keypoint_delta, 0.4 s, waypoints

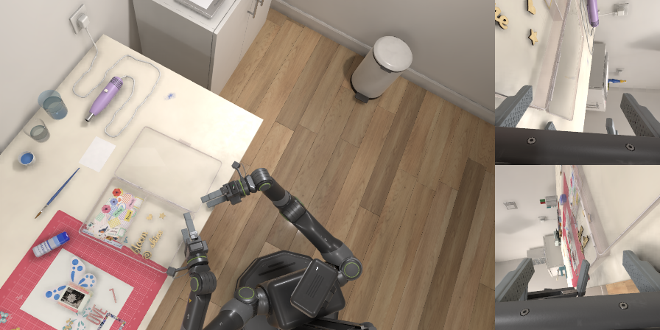R 55 1304 315, -90 23 -37, 21 97 9, 110. L -16 1284 227, -31 26 92, 5 -96 29, 109. Camera 2116, 14 93 33, 99 -15 0

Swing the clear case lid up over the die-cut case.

R499504501500500501500500500 L506501506501498503501506499
